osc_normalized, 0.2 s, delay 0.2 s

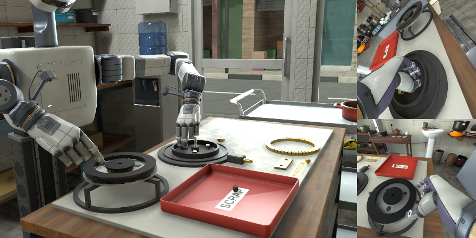R 489 -158 132, -4 58 -82, 100 7 0, 54, tips 15 -1 125, 15 94 125, 7 44 74, -10 40 67, -21 39 59. L 399 277 36, -1 0 -100, -50 87 1, 6, tips 15 -37 123, 24 -59 125, 6 -57 125, -10 -41 57, -21 -41 52. Base. Camera 1190 -592 406, -67 71 -23, 73 68 -3

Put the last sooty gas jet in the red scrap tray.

[0.000, 0.000, 0.000, 0.000, 0.000, 0.000, -0.14, 0.000, 0.000, 0.000, 0.000, 0.000, 0.000, 0.000, 0.000, 0.000, 0.000, 0.000, 0.000, 0.000, 0.000, 0.000, 0.000, 0.001, 0.022, 0.000, 0.000, 0.000, 0.99, 0.006, -0.024, -0.013, -0.002, 0.014, -0.005, 0.001, 0.010, -0.002, 0.002, -0.005, -0.006, -0.003, -0.006, 0.002, 0.000, 0.000, 0.000]
